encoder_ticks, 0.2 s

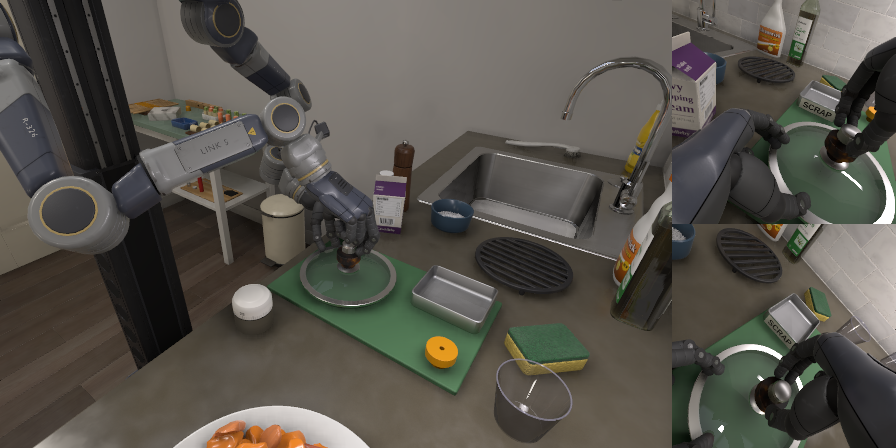R joints -2 47 -61 80 14 -79 49, 514 89 88, -1 1 -100, 97 24 0, 32, tips 15 23 124, 24 70 125, 6 70 125, -10 40 66, -21 40 59. L joints 82 44 -138 106 -41 -49 153, 463 141 37, 57 -55 -61, -74 -67 -8, 62, tips 18 -9 124, 23 -86 125, 9 -87 125, -10 -41 64, -21 -39 58. Torso joints 710. Base. Camera 806 -384 461, -48 71 -52, 82 57 2
2026,2586,1357,2958,2204,1151,2611,32,15,23,124,24,70,125,6,70,125,-10,40,66,-21,40,59,2986,2554,480,3252,1578,1491,3788,62,18,-9,124,23,-86,125,9,-87,125,-10,-41,64,-21,-39,58,710,0,0,2048

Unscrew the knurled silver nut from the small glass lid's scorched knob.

1892,2616,1415,2859,2097,990,2897,32,15,23,124,24,70,125,6,70,125,-10,40,66,-21,39,59,2982,2552,482,3241,1586,1496,3788,63,15,-9,124,23,-85,125,6,-86,126,-10,-41,63,-21,-39,58,711,0,0,2048
